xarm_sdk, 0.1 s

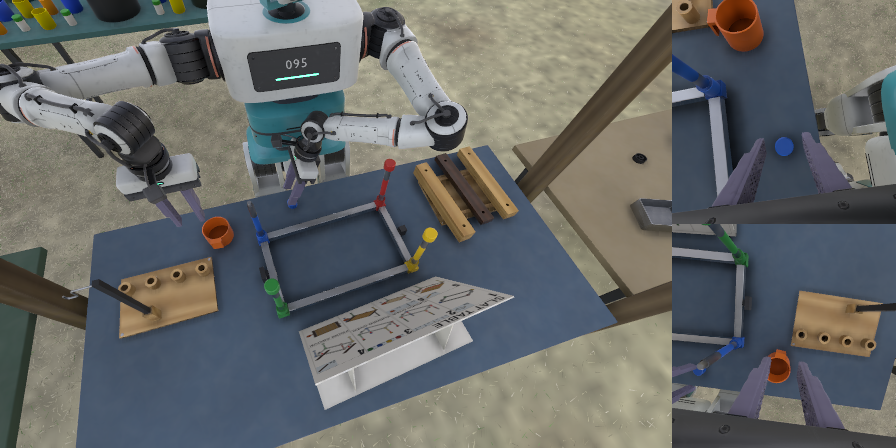R 373 -300 248, 0 0 -100, 4 -100 0, 38. L 225 -65 62, 2 -35 -94, -100 -4 0, 52. Base. Camera 806 -91 854, -48 15 -86, 25 97 3
right.set_servo_cartesian([372.6, -299.9, 247.7, 179.9, 0.2, 2.4])
right.set_gripper_position(254)
left.set_servo_cartesian([224.8, -64.7, 62.3, -179.9, -20.2, -87.6])
left.set_gripper_position(348)
base.move(0.0, 0.0, 0.0)

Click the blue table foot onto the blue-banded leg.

right.set_servo_cartesian([372.8, -299.7, 247.6, 179.9, 0.1, 2.4])
left.set_servo_cartesian([226.3, -63.6, 51.8, -179.9, -20.2, -87.5])
base.move(-0.1, 0.0, 0.0)
